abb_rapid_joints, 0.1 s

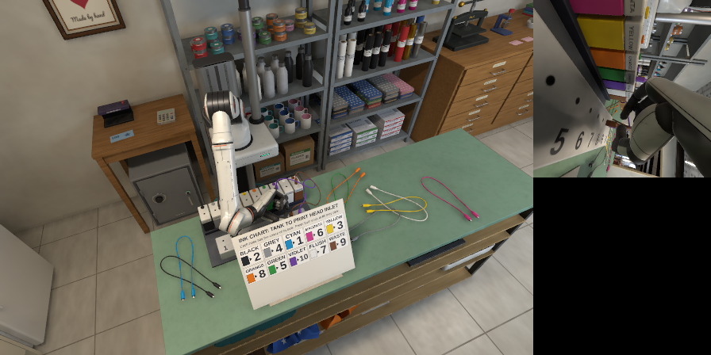R joints 17 47 94 9 115 106, 557 76 948, 29 80 -53, -92 38 8, 5, tips 24 48 154, 25 85 158, 9 64 90, -14 61 80, -31 59 73. Torso joints 584. Base. Camera 1248 -220 1960, -66 20 -73, 36 93 -7
MoveAbsJ [17.2,46.8,93.9,9.4,115.1,106.0], vmax, fine, tool0;
g_MoveTo 5.1;
Set_thumb [23.6,48.0,154.3];
Set_index [25.5,84.7,157.8];
Set_middle [9.2,64.0,89.6];
Set_ring [-14.4,61.1,80.1];
Set_little [-31.3,58.8,72.8];
Set_torso [584.4];
Set_base [0.0,0.0,0.0];

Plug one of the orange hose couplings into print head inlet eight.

MoveAbsJ [17.8,42.9,94.6,6.9,119.0,106.0], vmax, fine, tool0;
g_MoveTo 18.2;
Set_thumb [23.6,40.0,154.3];
Set_index [23.5,93.7,156.8];
Set_middle [9.2,63.0,97.6];
Set_ring [-14.4,58.1,89.1];
Set_little [-30.3,55.8,80.8];
